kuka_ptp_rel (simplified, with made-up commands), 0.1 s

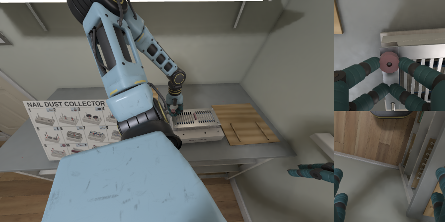R joints 108 22 -87 99 108 -97 -12, 411 -22 275, 0 0 -100, 0 100 0, 112, tips 19 -66 131, 19 66 131, -19 66 131, -19 -66 131. L joints 16 137 -57 132 121 -41 158, 234 449 103, -3 -8 -100, 96 -29 0, 19, tips 19 17 130, 19 -18 131, -19 -7 127, -19 7 127. Torso joints 700. Base. Head 72 49. Camera 76 76 577, 20 63 -75, 95 -30 0

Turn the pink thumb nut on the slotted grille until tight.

L: PTP_REL {A1 1.72, A2 -0.73, A3 -0.77, A4 -0.01, A5 -2.37, A6 -1.96, A7 -11.30}
L: GRIP(4.3)
L: SET_thumb({thumb_x 0.1, thumb_y 1.9, thumb_z 0.0})
L: SET_index({index_x 0.0, index_y -1.0, index_z 0.0})
